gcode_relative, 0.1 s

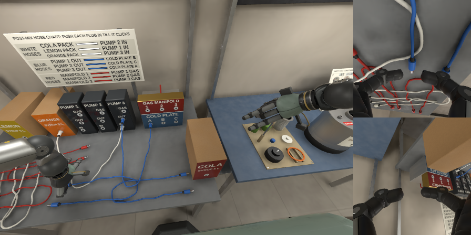R 491 -388 329, 54 38 -75, -57 82 0, 25, tips 0 -22 129, 23 102 130, 0 21 130, -23 101 131. L 410 453 52, 9 32 -94, -100 4 -8, 26, tips 0 23 129, 23 -103 129, 0 -21 130, -23 -103 129. Base. Camera 132 -10 738, 66 -9 -74, -13 -99 0

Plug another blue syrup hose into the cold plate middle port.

T2 G91 G1 X0.0 Y0.0 Z0.0 A0.0 B0.0 C0.0 S25.6
